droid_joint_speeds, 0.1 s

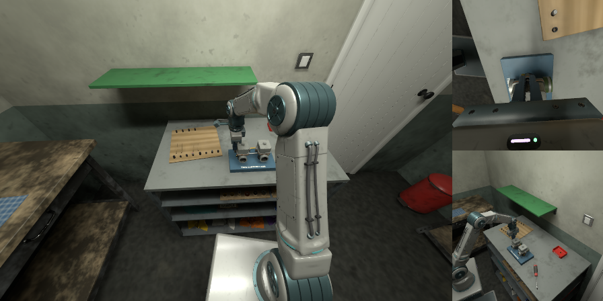R joints -13 31 11 95 -7 55 106, 558 191 125, 0 0 -100, 98 19 0, 8. Torso joints 509. Camera 3 161 672, 69 9 -72, 13 -99 0

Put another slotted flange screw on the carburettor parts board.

[-0.01, -0.06, 0.00, -0.07, 0.02, 0.13, -0.01, 1.00, 0.000]
